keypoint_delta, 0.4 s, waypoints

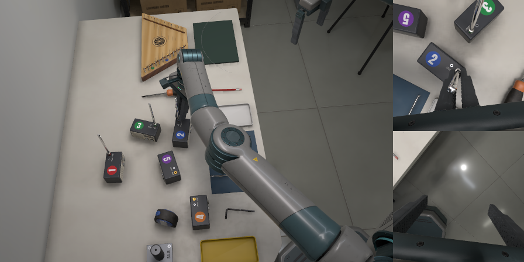R 363 914 946, 0 100 0, 77 0 64, 128. L -101 1055 683, -19 97 -15, -63 -1 78, 10. Camera 1126, -4 86 51, 100 4 0

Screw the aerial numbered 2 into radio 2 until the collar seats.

R499500500501501500501500500 L507504469514500543468500550
